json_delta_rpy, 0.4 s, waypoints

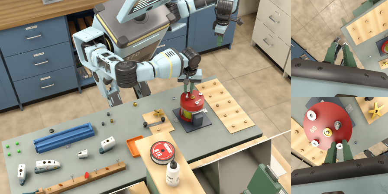R 466 18 135, 1 0 -100, -66 -75 0, 17. L 367 327 221, 0 0 -100, 47 -88 0, 23. Base. Camera 1381 -947 1424, -56 43 -71, 62 78 -2

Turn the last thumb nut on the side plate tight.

{"right": {"position": {"x": -0.3, "y": 2.6, "z": -1.1}, "rotation": {"roll": 0.7, "pitch": 0.1, "yaw": -51.7}, "grip": 0.00}, "left": {"position": {"x": 0.1, "y": 0.5, "z": -0.4}, "rotation": {"roll": 0.0, "pitch": 0.0, "yaw": 0.2}}, "base": {"forward": 0.1, "left": 0.7, "turn_left": 0.0}}
